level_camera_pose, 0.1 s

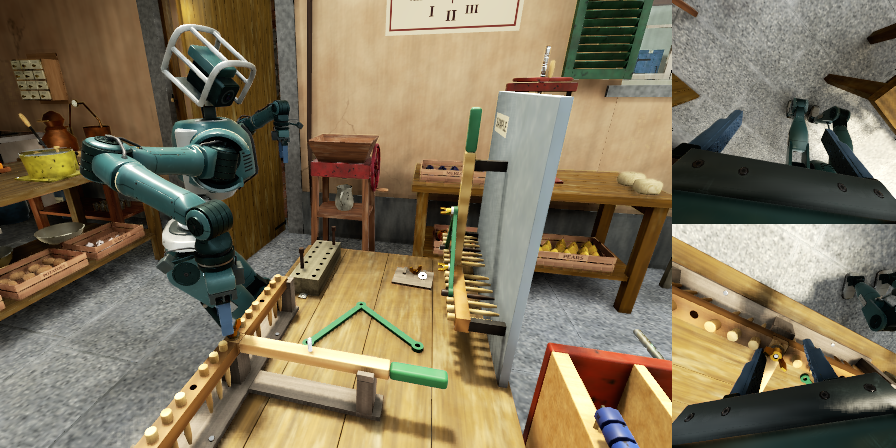R -221 424 566, 0 100 0, -42 0 91, 52. L -234 292 1541, 0 100 0, 28 0 -96, 110. Base. Camera 571, 0 37 93, 100 1 0
R445606392500600500458500591052 L442573635500600500528500404110 B500500500

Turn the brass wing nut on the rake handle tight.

R440606393500600500445500584052
